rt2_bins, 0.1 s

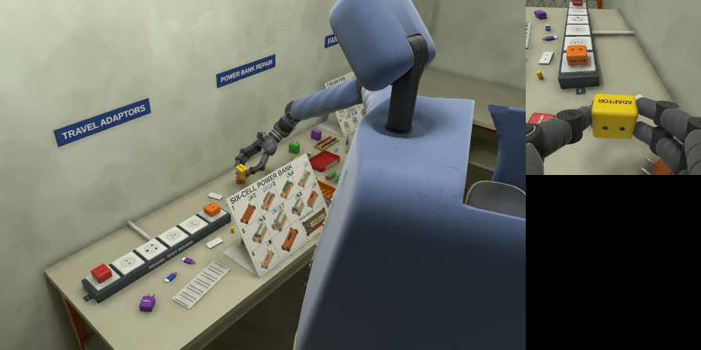R 730 -787 133, 46 68 -57, 84 -54 3, 43, tips 0 -32 176, 15 33 178, -15 33 178. Base. Camera -13 666 1134, 35 -77 -54, -91 -40 -1

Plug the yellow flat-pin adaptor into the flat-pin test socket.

0 137 134 134 121 132 129 207 128 128 128 128 128 128 128 128 128 128 128 128
